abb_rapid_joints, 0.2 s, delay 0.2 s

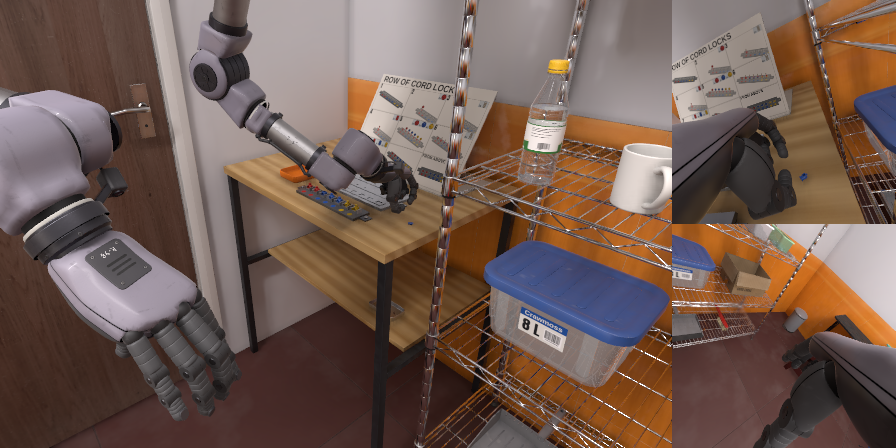R joints -58 0 137 0 -42 0, 167 -270 969, 0 0 -100, 100 0 0, 96, tips 15 -12 123, 26 105 124, 5 106 125, -16 106 122, -40 102 103. L joints -31 7 89 -53 -51 120, 248 418 842, 27 11 -96, -19 -97 -16, 5, tips 15 -31 108, 22 -61 109, 5 -43 74, -11 -40 66, -27 -38 59. Torso joints 638. Base. Camera 423 -503 1273, -32 83 -45, 94 35 -1
T_ROB_R: MoveAbsJ [-57.9,0.0,137.1,0.0,-42.2,0.0], vmax, fine, tool0;
T_ROB_R: g_MoveTo 96.0;
T_ROB_R: Set_thumb [15.0,-12.1,123.1];
T_ROB_R: Set_index [25.9,105.4,124.4];
T_ROB_R: Set_middle [5.0,106.4,125.3];
T_ROB_R: Set_ring [-16.1,106.2,121.7];
T_ROB_R: Set_little [-39.7,102.0,103.2];
T_ROB_L: MoveAbsJ [-31.2,6.7,89.0,-53.0,-50.8,119.6], vmax, fine, tool0;
T_ROB_L: g_MoveTo 5.5;
T_ROB_L: Set_thumb [14.9,-31.5,108.1];
T_ROB_L: Set_index [22.1,-60.9,109.2];
T_ROB_L: Set_middle [5.0,-43.0,73.6];
T_ROB_L: Set_ring [-11.3,-40.2,65.6];
T_ROB_L: Set_little [-27.1,-38.0,59.1];
Set_torso [638.1];
Set_base [0.0,0.0,0.0];

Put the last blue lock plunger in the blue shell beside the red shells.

T_ROB_R: Set_thumb [15.0,-12.0,123.1];
T_ROB_L: MoveAbsJ [-31.7,7.2,88.9,-45.0,-49.8,139.0], vmax, fine, tool0;
T_ROB_L: g_MoveTo 6.0;
T_ROB_L: Set_thumb [15.0,-31.6,108.1];
T_ROB_L: Set_index [21.7,-61.0,109.2];
T_ROB_L: Set_middle [5.0,-43.3,72.9];
T_ROB_L: Set_ring [-11.4,-40.4,65.3];
T_ROB_L: Set_little [-27.2,-38.0,59.2];
